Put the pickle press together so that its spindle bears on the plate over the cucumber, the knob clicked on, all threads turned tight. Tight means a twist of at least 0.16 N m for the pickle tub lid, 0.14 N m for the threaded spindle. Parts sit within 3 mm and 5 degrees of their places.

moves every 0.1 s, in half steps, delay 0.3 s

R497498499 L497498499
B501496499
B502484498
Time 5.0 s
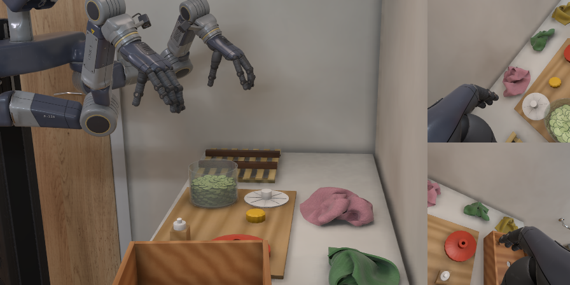C516 R464569565500600500586500450096t515488623i521606624m504606625r487607622l472604602e422583609 L505578664500600500414500550096t515512623i521394624m504394625r487393622l472396602e462572738

B504469497
B506455496
B507447494
R493502493 B508444493
B507447494
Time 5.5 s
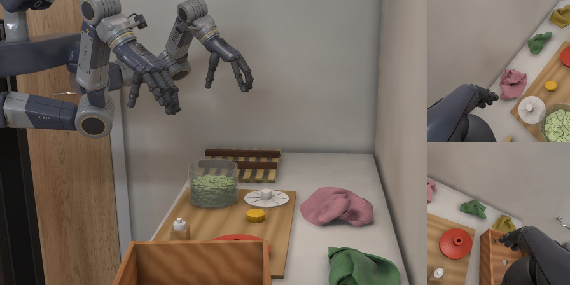C516 R461568558499600499586500449096t515488623i521606624m504606625r487607622l472604602e419583602 L502578656499600499414500551096t515512623i521394624m504394625r487393622l472396602e460572731

B506455495
B505467496
B503481498
hold
hold
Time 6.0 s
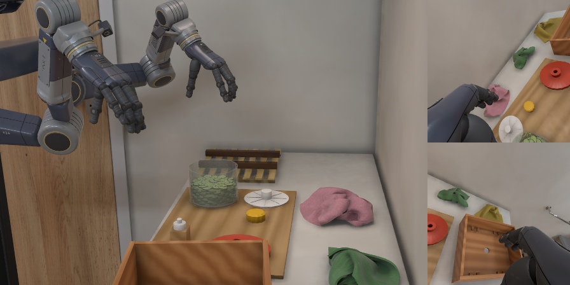C516 R446569527500600500585500447096t515488623i521606624m504606625r487607622l472604602e407583575 L490578625500600500415500553096t515512623i521394624m504394625r487393622l472396602e451572703

hold
hold
hold
R495500492
hold
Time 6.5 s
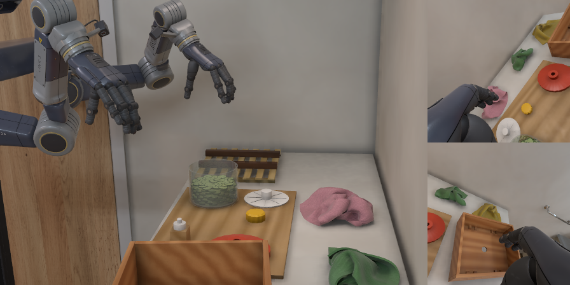C516 R446569527500600500585500447096t515488623i521606624m504606625r487607622l472604602e405583570 L490578624500600500415500553096t515512623i521394624m504394625r487393622l472396602e449572698

hold
hold
hold
R496496498 L496494498
R496484498e499486498 L496484498e501486497
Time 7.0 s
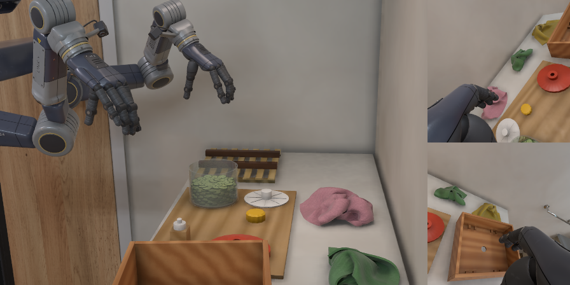C516 R446569525500600500585500447096t515488623i521606624m504606625r487607622l472604602e405583570 L489578623500600500415500553096t515512623i521394624m504394625r487393622l472396602e449572698

R496468498e500470500 L496468498e502468499
R496454500e500456500 L496454500e502456499
R496448500e501450497 L496446500e502450496
R497444499e501446497 L497444499e502450496
R496448498e501448497 L497446499e502452496
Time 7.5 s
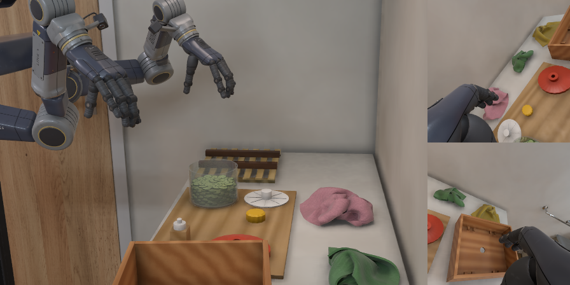C516 R446564525500600500585500447096t515488623i521606624m504606625r487607622l472604602e405579570 L489573622500600500415500553096t515512623i521394624m504394625r487393622l472396602e449568698

R496454498e500454500 L497452499e501454497
R497464499e500464500 L497462499e502462499
R497476499e499474503 L497474499e501472502
R496488500e499486503
R496498500
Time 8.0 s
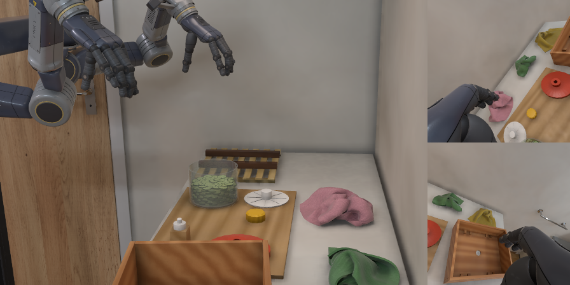C516 R446550525500600500585500447096t515488623i521606624m504606625r487607622l472604602e405566570 L489559623500600500415500553096t515512623i521394624m504394625r487393622l472396602e449555697

hold
hold
hold
hold
Lr500504501
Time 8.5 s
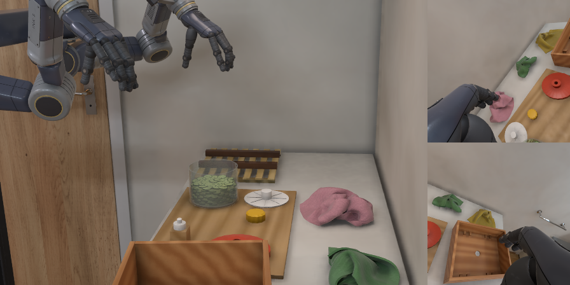C516 R446548525500600500585500447096t515488623i521606624m504606625r487607622l472604602e405563570 L489558623500600500415500553096t515512623i521394624m504394625r487393622l472396602e449552698

Li501500500m501500500r500524499l501512505
Li502500500m502500500r501557481l504543504
Li502500500r502558455l507562480
Lr503536450l505548456
Lr501510469l502520458
Ll500501477
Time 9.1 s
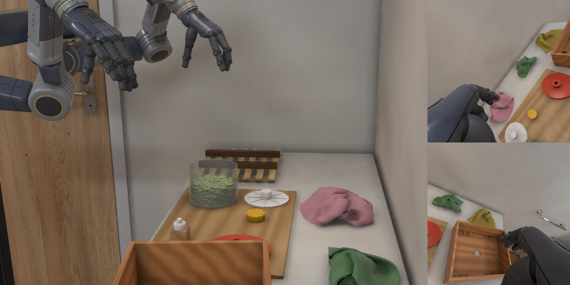C516 R446548525500600500585500447096t515488623i521606624m504606625r487607622l472604602e405562570 L489557623500600500415500553096t515512623i522395624m505394625r488439612l475427609e449551698

Lr500500498l500499493
L500502500t500495501i500509501m500506500r500499496l501499497
L508514505t500488501i500515501m500512500
L519530507t500488501i501513500m500512500
L532550513t500487500i501511500m500512500
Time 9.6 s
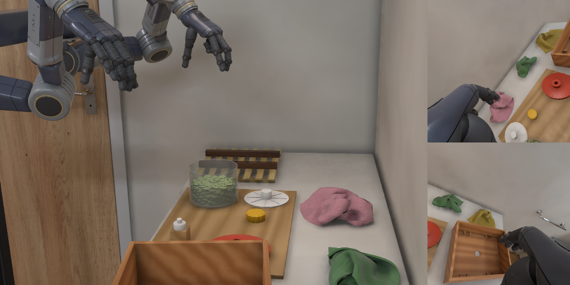C516 R446548525500600500585500447096t515488623i521606624m504606625r487607622l472604602e405562570 L489557623500600500415500553096t515512623i523395624m506394625r490460570l478461561e449551698

L541570516t500488500i500505500m500512500e491548513
L544584517t500494500i500506500m500510500e489556512
L545592519t500495500i500505500m500505500e488558508
L544594517t500493500m500503500r500500499e485558507
L541596516t499500500i500501500m500501500e487558501
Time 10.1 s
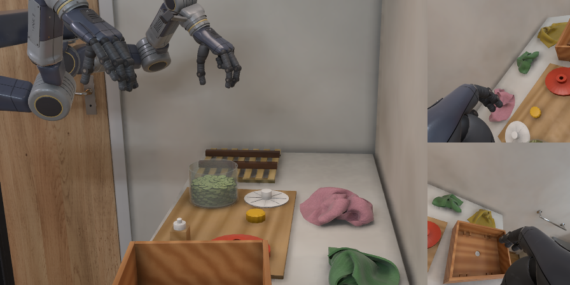C516 R446548525500600500585500447096t515488623i521606624m504606625r487607622l472604602e405562570 L498571626500600500415500553064t515493624i524414625m506414625r490460567l479461560e448559700

L541596516t500494500i500504500m500504500e486554500
L540598517t500501500i500501500m501500500e486550497
L539598516i500499500e487550491
L539598516t500502500i500498500m500499500e490548488
L537598514e490542488
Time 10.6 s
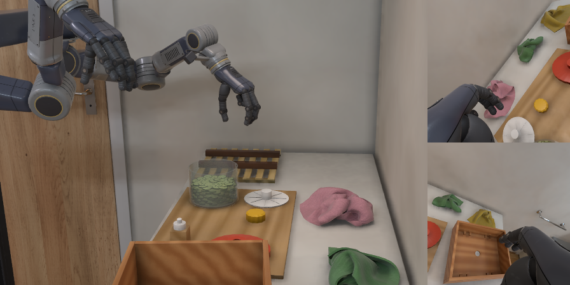C516 R446548525500600500585500447096t515488623i521606624m504606625r487607622l472604602e405562570 L511598630499600500415499553052t515487624i524420625m506419625r490460566l479461560e444575701

L537596514
L536594512
L532592513
L526578512
L521562508
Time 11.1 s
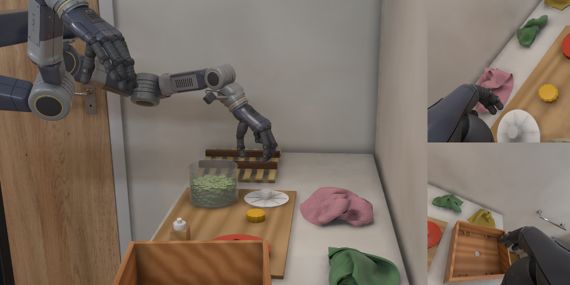C516 R446548525500600500585500447096t515488623i521606624m504606625r487607622l472604602e405562570 L522625635499600500415499553055t515488624i524418625m506418625r490460566l479461560e441587698

L514544508e505508485
L508528505
L501512502
L497502499
hold
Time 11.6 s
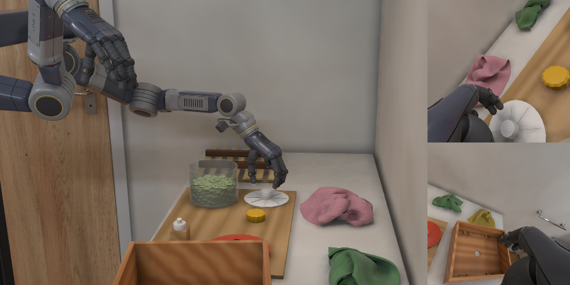C516 R446548525500600500585500447096t515488623i521606624m504606625r487607622l472604602e405562570 L529643637499600500415499553055t515488624i524418625m506418625r490460566l479461560e441594693

hold
hold
hold
L496494498
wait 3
L496508500t500494500i500506500m500506500
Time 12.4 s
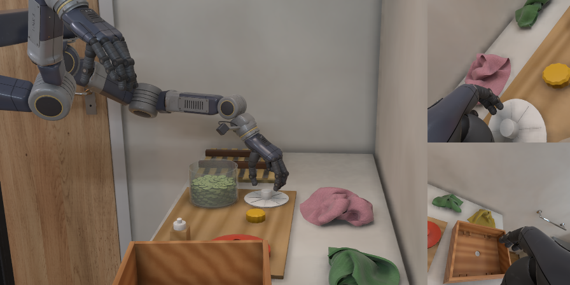C516 R446548525500600500585500447096t515488623i521606624m504606625r487607622l472604602e405562570 L529644637500600500415500553055t515488624i524418625m506418625r490460566l479461560e441594693

L496518500t500488500i500512500m500512500
L498524501t500488500i500512500m500512500
L498524501t500489500i500512500m500512500
L497518499t500490500i500511500m500510500
L496508498t500491500i500506500m500506500
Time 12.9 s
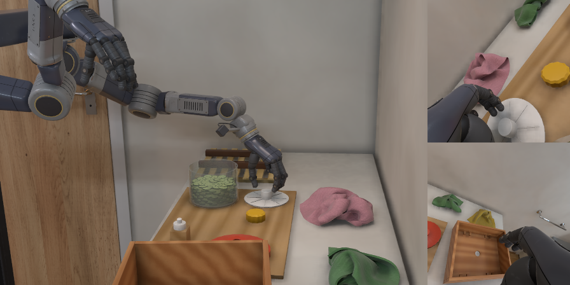C516 R446548525500600500585500447096t515488623i521606624m504606625r487607622l472604602e405562570 L529646637500600500415500553044t515483625i524424626m506424625r490460566l479461560e440595692

Lt500496499i499502499m500502499
Lt502486496i498506498m500506497r500500498l500500498
Lt503477492i498511496m500511495r500500497
L497502499t503475491i498513496m500512495r500500497l501500497
Lt503474491i498515496m499514495r500500497
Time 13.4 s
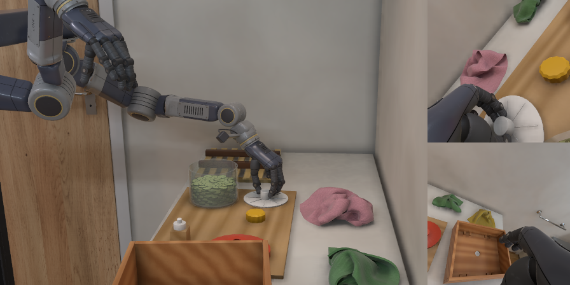C516 R445548525500600500585500447096t515488623i521606624m504606625r487607622l472604602e405562570 L529650638500600500415500553024t515474625i524435626m506435626r490460566l479461560e440596691

Lr500500497l501499498
Lr500500497l500500498
Lm500512495r500500497l500500498
L497498499
L497486499500504500500i498513495r500499497l500499498
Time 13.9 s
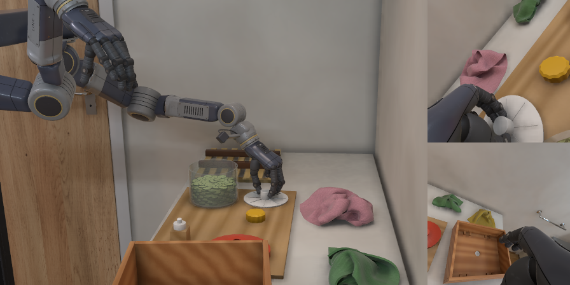C516 R445548525500600500585500447096t515488623i521606624m504606625r487607622l472604602e405562570 L529650638500600500415500553021t515473624i524436626m505437625r490460561l479460556e440597691

L497468499500508500500
L497442499500514500500
L494422499500520500500r500499499l500499498e518462513
L497406499500524500500
L496398500500528500500
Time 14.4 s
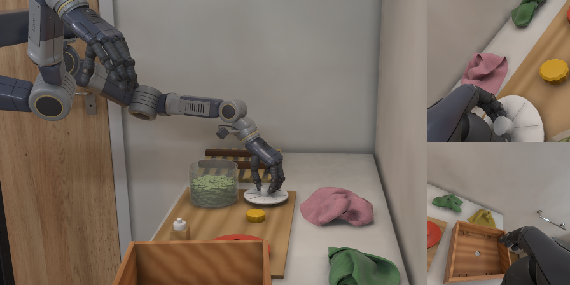C516 R446548525500600500585500447096t515488623i521606624m504606625r487607622l472604602e405562570 L529646637500600500418500557021t515473624i524436625m506437625r490459557l478459553e440596692

L488398500500530500500r500499499
L475402502500530500500e514458510
L450416503500530500500e499468524
L425436505500530500500e483488532
L407468507500530500500e469510537
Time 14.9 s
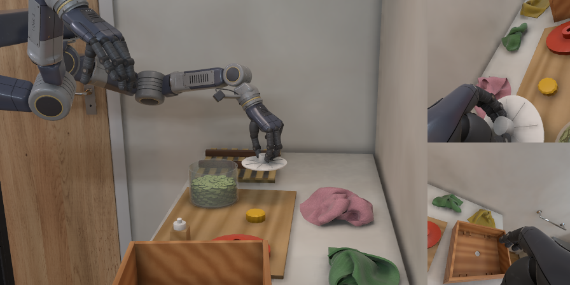C516 R446548525500600500585500447096t515488623i521606624m504606625r487607622l472604602e405562570 L527621638500600500434500575021t515473624i524436625m506437625r490458556l478458551e445585695

L401494509499530503500e459524536
L403520507499530503500e454534529
L413534505500530500500e455538522
L428544503501528502500e463538512
L447544503499522503500e473532506
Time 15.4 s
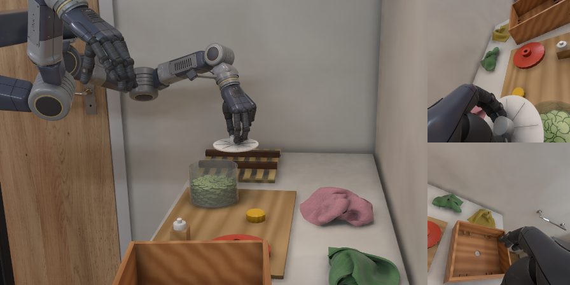C516 R445548526500600500585500447096t515488623i521606624m504606625r487607622l472604602e405562570 L506610640500600500458500591021t515473624i524436625m506437625r490458556l478458551e438584704

L468536502498516501500
L484526501500510500500
L492514498
L494504499
hold
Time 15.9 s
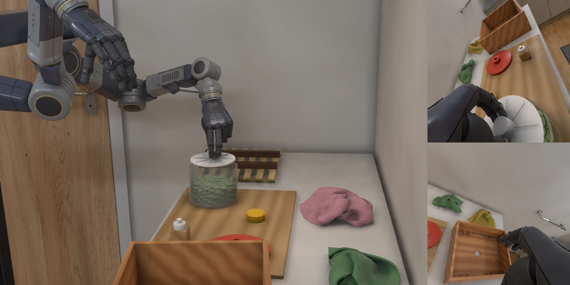C516 R446548525500600500585500447096t515488623i521606624m504606625r487607622l472604602e405562570 L492621641500600500478500598021t515473624i524436625m506437625r490458556l478458551e428593708

hold
L500502500
L503508501
L502514499
L499520498
L497526499
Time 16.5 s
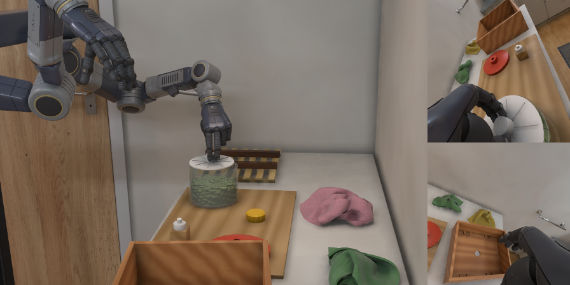C516 R445548525500600500585500447096t515488623i521606624m504606625r487607622l472604602e405562570 L492623641500600500479500598021t515473624i524436625m506437625r490458556l478458551e428594708

L497530499
L497532499
L496530500
L496524500e496504498
L497516499
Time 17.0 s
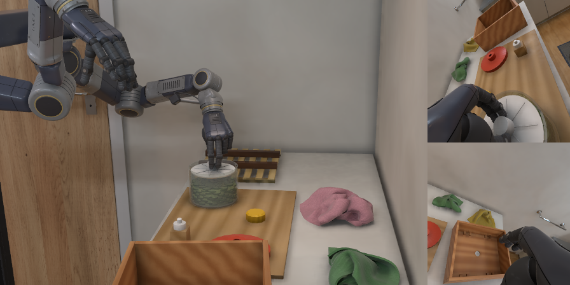C516 R446548525500600500585500447096t515488623i521606624m504606625r487607622l472604602e405562570 L492630641500600500479500598021t515473624i524436625m506437625r490458556l478458551e426597706

L498508501
L497504499
hold
hold
L497498499500498500500t501486496i499507498m500506497
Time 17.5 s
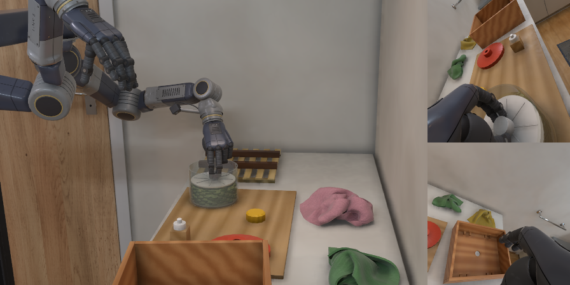C516 R446548525500600500585500447096t515488623i521606624m504606625r487607622l472604602e405562570 L492636641500600500479500598021t515473624i524436625m506437625r490458556l478458551e425599706

L497498499500496500500t500501500i500501500m500501500
L497496499500496500500t500501500i500499500m500499500
L497492499500494500500t500502500i500497500m500497500
L497480499500494500500t500502500i500496500m500496500
L498466497500492500500t500507500i500492500m500491500r500501502l500501501
L500448486500484500500t500513500i500485500m500485500r500503503l501503503
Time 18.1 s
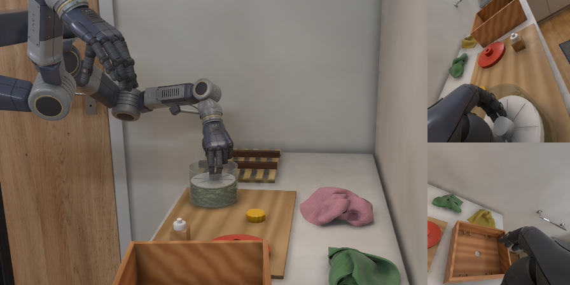C516 R446548525500600500585500447096t515488623i521606624m504606625r487607622l472604602e405562570 L492636641500600500477500597025t515475625i524435626m506436626r490458556l478458551e424599706

L502436470500478500500t500517500i500482500m500481500r500501506l501502505
L505440445500474500500r500501504e535474492
L509456421500470500500r500500503l500500502e548474479
L512476404502468499500t501502500r500500502l500500502
L513492397500466500500r500500502
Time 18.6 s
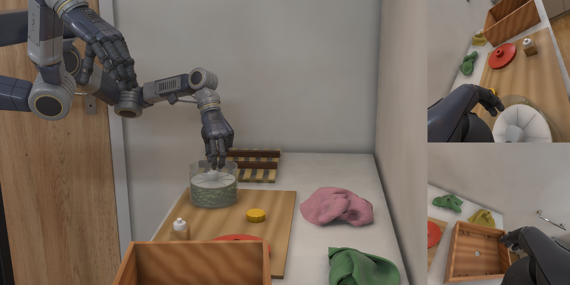C516 R446548526500600500585500447096t515488623i521606624m504606625r487607622l472604602e405562570 L493626638499600500465500594054t515488625i524419626m506419626r490460560l479461554e427596706

L513502397499466498500r500500502l500500502
L512512400499466498500r500500502
L512518400499468498500r500500502l500500502
L512522400500468500500e543494418
L512526400500466500500l501500501e538492411
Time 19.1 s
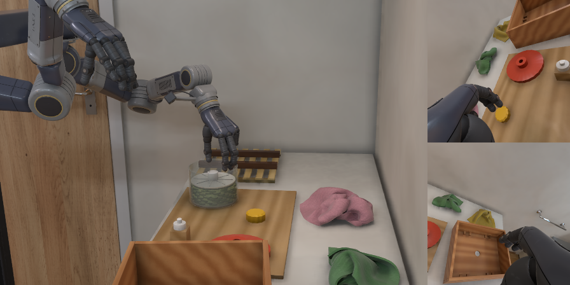C516 R446548525500600500585500447096t515488623i521606624m504606625r487607622l472604602e405562570 L496620613499600500439499579067t515495625i524413626m506412626r490460564l478461557e440592695

L511530403499466498500e531496407
L511534403499466498500e523498402
L512536404499468498500e518494394
L511536410499468498500
L511538417499468498500
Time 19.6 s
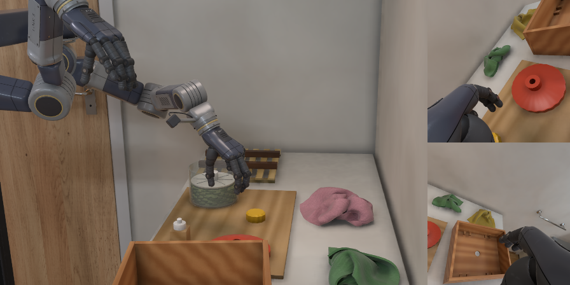C516 R446548525500600500585500447096t515488623i521606624m504606625r487607622l472604602e405562570 L500627586499600500418499557067t515495625i524413626m506412626r490460566l479461559e451591673

L509536428500470500500
L507532444500474500500
L504526462499480498500
L502520477499488498500
L501510490
